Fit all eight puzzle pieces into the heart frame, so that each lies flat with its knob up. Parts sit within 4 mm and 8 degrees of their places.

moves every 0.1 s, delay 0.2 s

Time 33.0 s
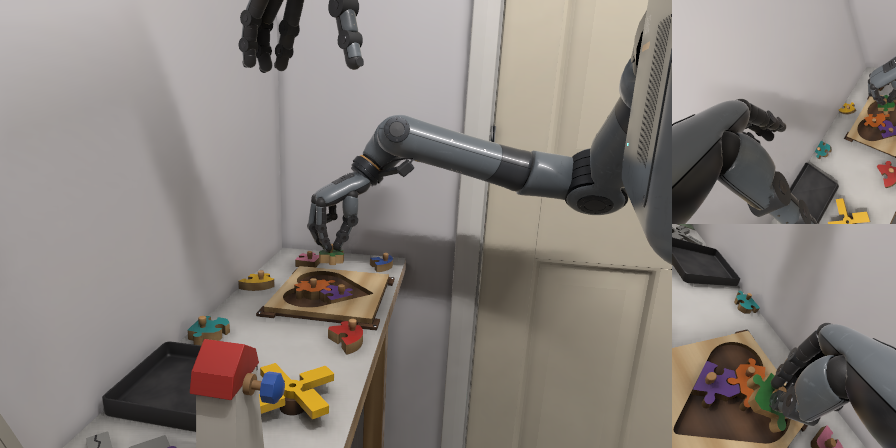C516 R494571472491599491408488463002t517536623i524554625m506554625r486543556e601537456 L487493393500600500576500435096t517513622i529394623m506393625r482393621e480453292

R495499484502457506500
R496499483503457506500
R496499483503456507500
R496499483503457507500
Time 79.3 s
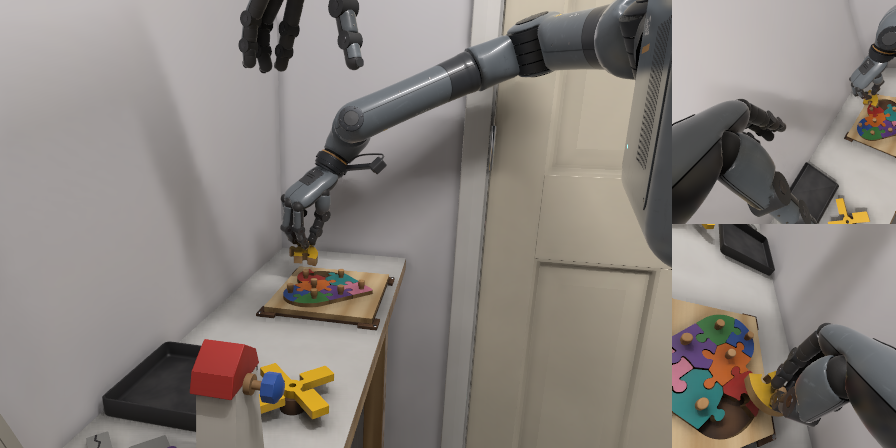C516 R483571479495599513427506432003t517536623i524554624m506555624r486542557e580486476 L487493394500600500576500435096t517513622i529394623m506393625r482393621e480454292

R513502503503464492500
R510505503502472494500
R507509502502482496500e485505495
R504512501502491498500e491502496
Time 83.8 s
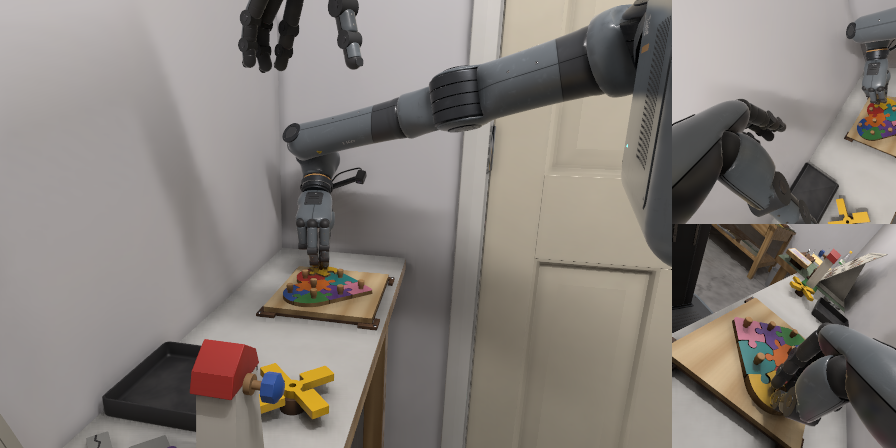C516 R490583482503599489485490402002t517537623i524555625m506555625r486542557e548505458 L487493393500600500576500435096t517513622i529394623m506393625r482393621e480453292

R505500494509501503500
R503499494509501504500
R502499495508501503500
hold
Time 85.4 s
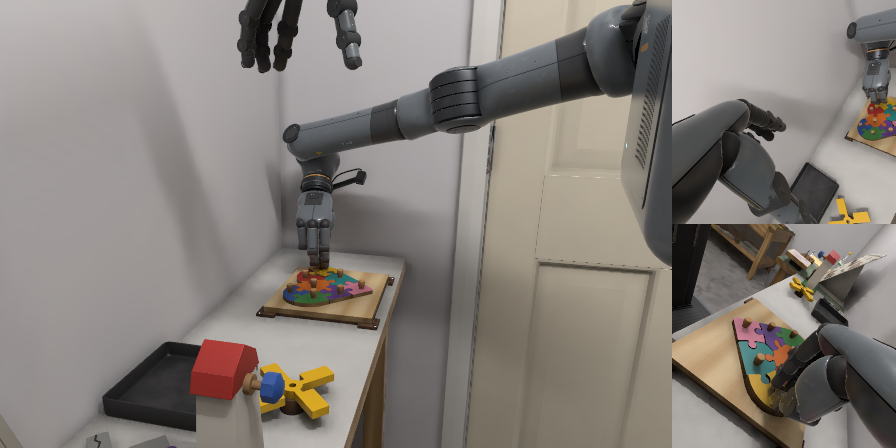C516 R490583482504599489486489402002t517536623i524555625m506555624r486542557e544506455 L487493393500600500576500435096t517513622i529394623m506393625r482393621e480453292

hold
R499502495499500499500e504505500
R500503495499501499500t500506498m500495497e509513503
R501502501500503499500e512516504
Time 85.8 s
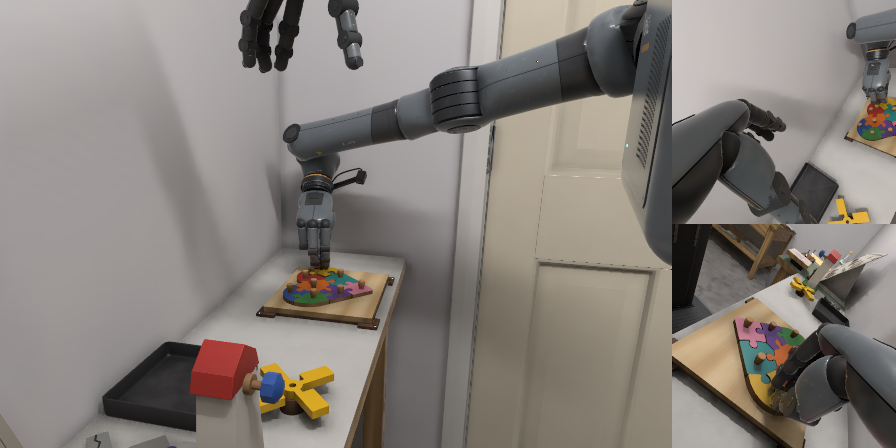C516 R490583482504599489485490402002t517536623i524555625m506555624r486542557e545507455 L487493394500600500576500435096t517513622i529394623m506393625r482393621e480453292

R501499504e508510502
Re504504501
hold
hold
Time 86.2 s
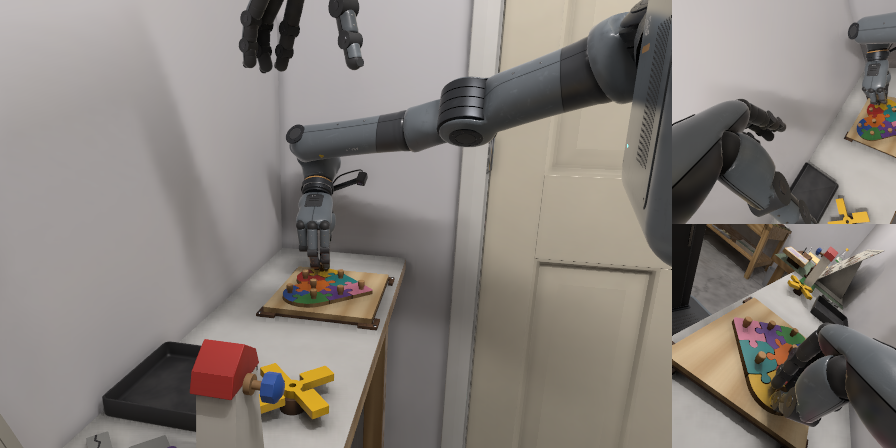C516 R490584482505599488483489402002t516536623i524554624m506555624r486542557e548511456 L487493394500600500576500435096t517513622i529394623m506393625r482393621e480453292

R500500500
Rt500506498m500496498
Rt500503499i500499499m500498499
R500501500t500499500i500501500m500501500
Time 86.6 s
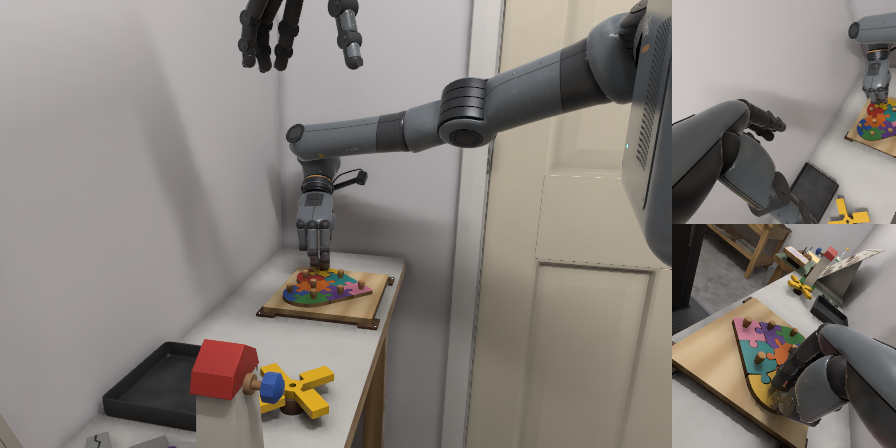C516 R490584482505599488483489402002t516536623i524554624m506555624r486542557e547511455 L487493393500600500576500435096t517513622i529394623m506393625r482393621e480453292

Rt500499500
Rt500498500i500502500m500502500
Rt500498500i500502500m500502500e496497497
R499500501t500496500i500504500m500504500e493495494
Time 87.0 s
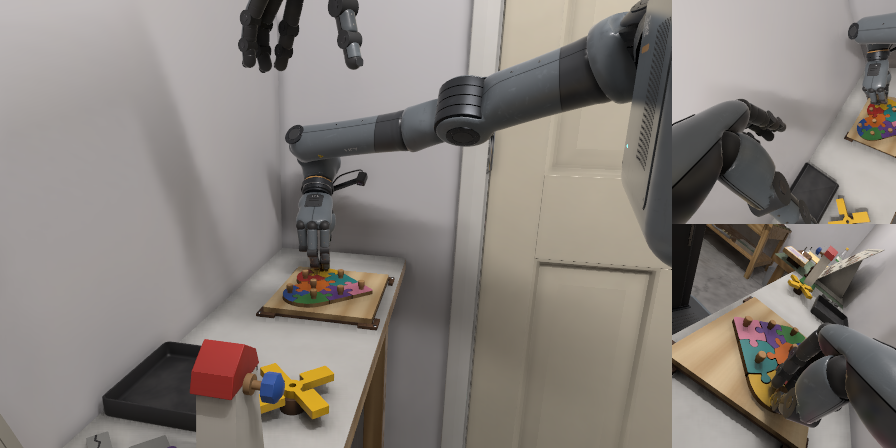C516 R490584482505599488483489402006t516534623i524556624m506557624r486542557e547510455 L487493393500600500576500435096t517513622i529394623m506393625r482393621e480453292

R498494501t500490500i501513500m500512500r500499504e505501502
R498485501t500492500r500499505e522507514
R504482500r500499505e535511521
R511484497i500503500r500499505e540513521
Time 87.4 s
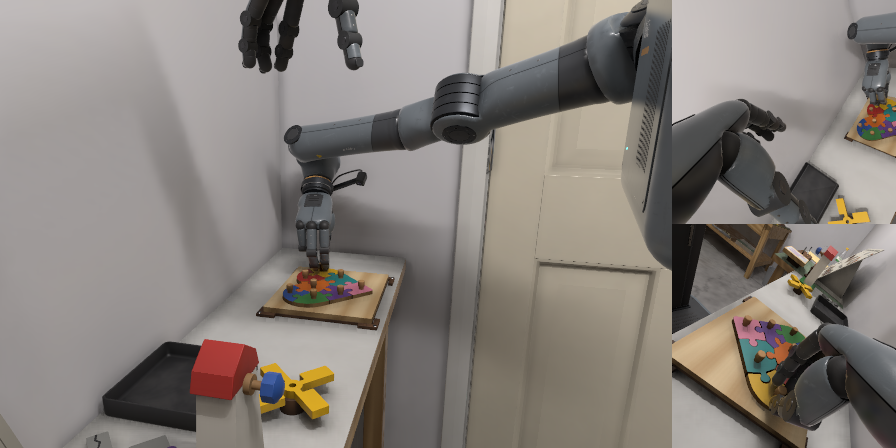C516 R489582482505599488483489402019t516528623i525564624m506564624r487542559e549511457 L487493393500600500576500435096t517513622i529394623m506393625r482393621e480453292

R519483494499501501500r500499505e546514521
R527479491e552512521
R532471489499500500500e553504519
R533463489r500500501
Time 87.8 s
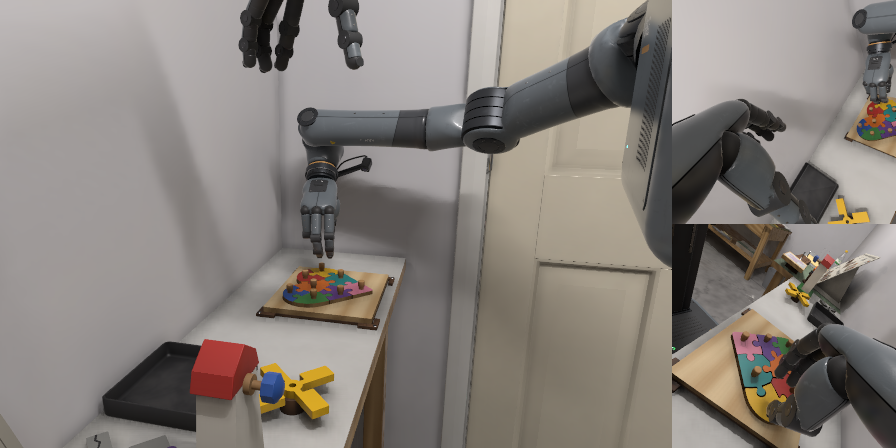C516 R495575481504599489482490402028t516525623i526569624m506569624r487540565e569516466 L487493394500600500576500435096t517513622i529394623m506393625r482393621e480453292

R527465491
R518475494
R509486497
R503495499
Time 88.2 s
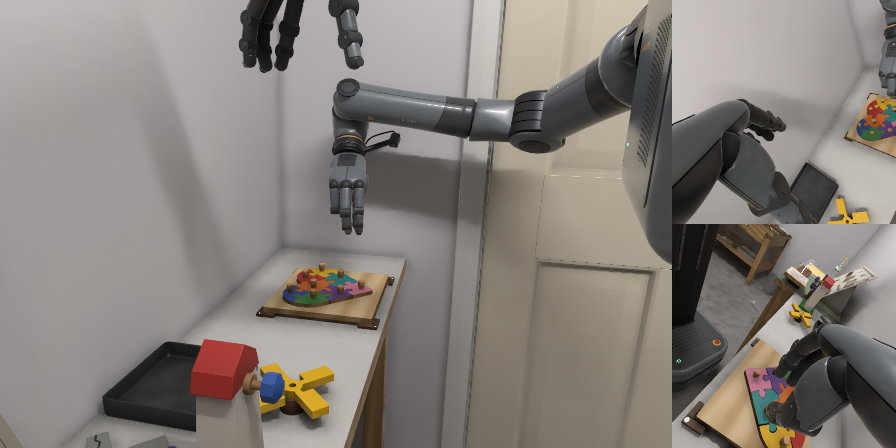C516 R507561477504599489482490402028t516525623i526569624m506569624r487540567e586514471 L487493393500600500576500435096t517513622i529394623m506393625r482393621e480453292

hold
R500500500
hold
hold
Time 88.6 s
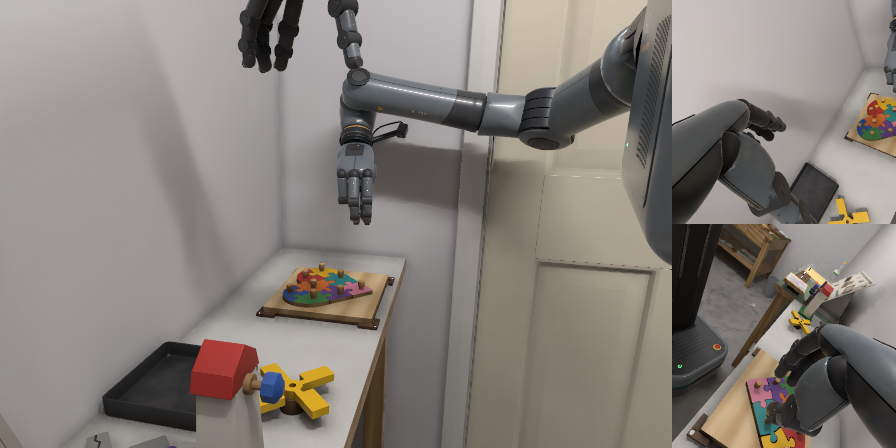C516 R509558476504599488482489402028t516525623i526569624m506569624r487540567e587514471 L487493394500600500576500435096t517513622i529394623m506393625r482393621e480453292

hold
hold
hold
hold
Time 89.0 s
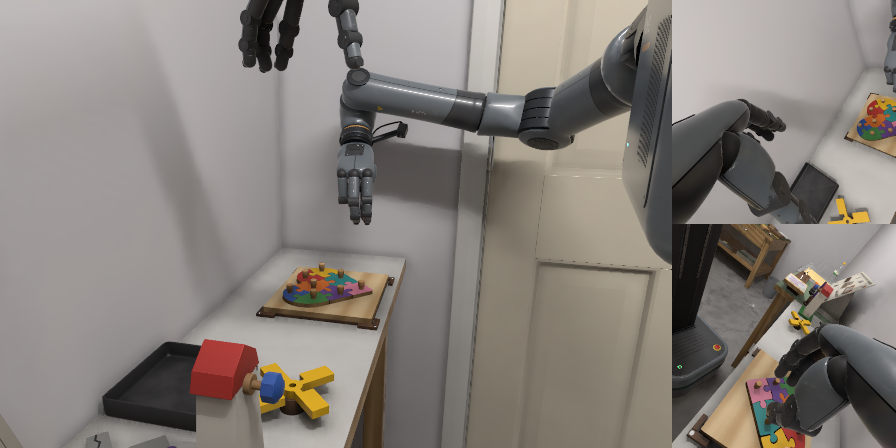C516 R509558476504599488482489402028t516525623i526569624m506569624r487540567e587514471 L487493393500600500576500435096t517513622i529394623m506393625r482393621e480453292

hold
hold
hold
hold
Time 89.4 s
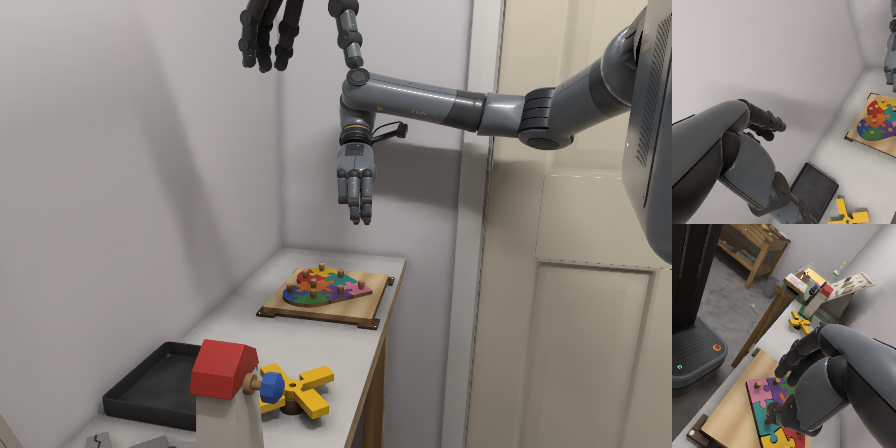C516 R509558476504599488482489402028t516525623i526569624m506569624r487540567e587514471 L487493393500600500576500435096t517513622i529394623m506393625r482393621e480453292

hold
hold
hold
hold
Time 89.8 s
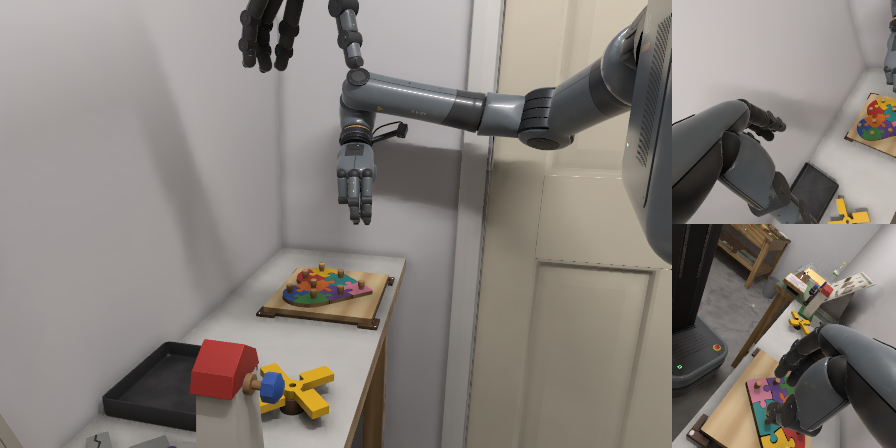C516 R509558476504599488482489402028t516525623i526569624m506569624r487540567e587514471 L487493393500600500576500435096t517513622i529394623m506393625r482393621e480453292

done
